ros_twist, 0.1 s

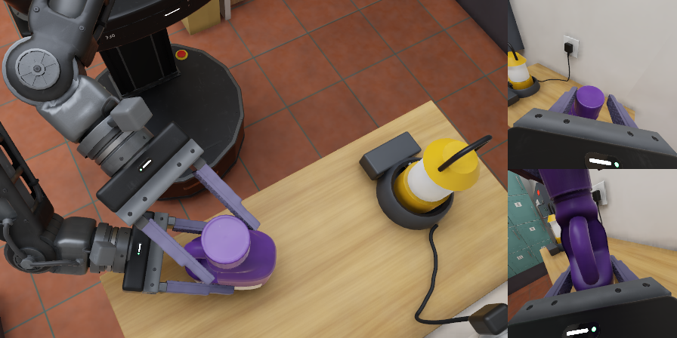R 700 -88 68, 52 81 -26, 84 -54 0, 73. L 708 -88 221, 84 31 -43, 35 -94 -1, 68. Camera 793 -115 687, -30 20 -93, 49 87 3

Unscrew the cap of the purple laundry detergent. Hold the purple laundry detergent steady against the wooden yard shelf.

right_twist: {linear: {x: 0.000, y: -0.001, z: 0.000}, angular: {x: 0.00, y: 0.00, z: 0.00}}
right_gripper: {position: 0.063}
left_twist: {linear: {x: 0.005, y: -0.008, z: 0.000}, angular: {x: 0.03, y: 0.01, z: -0.92}}
left_gripper: {position: 0.068}
